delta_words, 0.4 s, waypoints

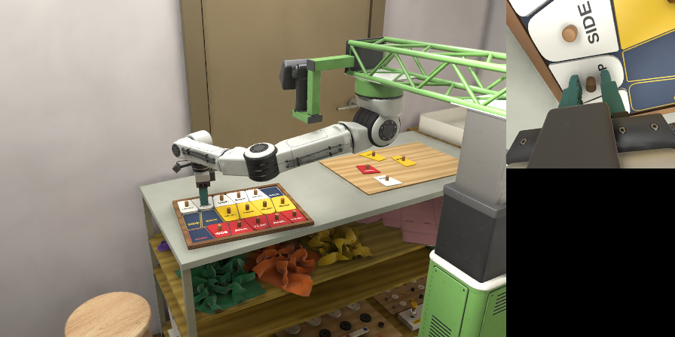R -202 734 1433, 0 100 0, 19 0 -98, 29. Base. Camera 762, -1 39 92, 100 3 0

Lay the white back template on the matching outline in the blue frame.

R right 4 up 22 away 2 tipaway 0 open 4 B500500500
